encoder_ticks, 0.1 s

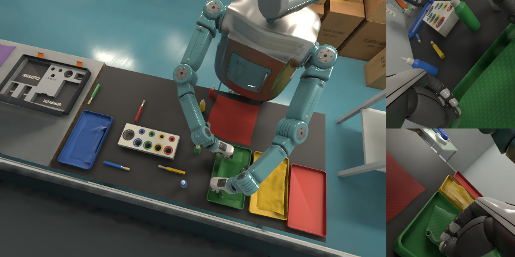R joints 74 2 -80 54 105 -57 -67, 501 104 36, 0 15 -99, -23 96 14, 0, tips 14 37 123, 20 50 125, 4 49 125. L joints 72 12 -48 38 68 -66 -64, 663 155 35, 12 18 -98, -31 94 13, 0, tips 19 -46 121, 21 -61 124, 4 -49 124. Torso joints 283. Base. Camera 816 93 1003, -34 -19 -92, -52 85 2
2887,2067,1141,2663,3240,1398,1291,0,14,37,123,20,50,125,4,49,125,2868,2185,1497,2481,2822,1299,1322,0,19,-46,121,21,-61,124,4,-49,124,283,0,0,2048

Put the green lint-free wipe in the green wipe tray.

2887,2066,1141,2663,3240,1398,1292,25,16,26,124,21,68,125,4,66,125,2868,2185,1497,2481,2822,1299,1322,24,15,-25,125,21,-67,125,4,-67,125,283,0,0,2048
